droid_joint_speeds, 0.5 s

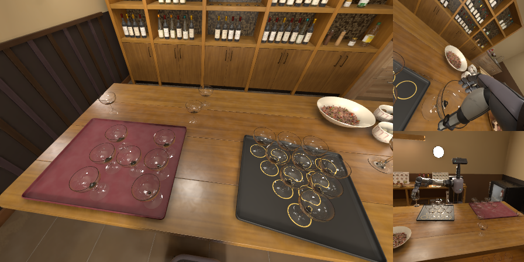R joints 142 80 55 68 -97 -72 13, 479 -565 1156, -1 0 -100, 89 -46 0, 81, tips 9 -6 104, 19 88 103, 3 89 102, -12 87 102. Torso joints 825. Base. Camera 130 7 1499, 68 9 -72, 13 -99 0

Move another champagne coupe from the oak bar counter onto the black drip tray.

[-0.35, -0.18, -0.02, -0.16, 0.65, 0.29, -0.76, 0.16, 0.000, 0.000, 0.000, 0.000, 0.000, 0.000, 0.000, 0.000, 0.000, 0.000, 0.000, 0.000, 0.000, 0.000, 0.000, 0.000]
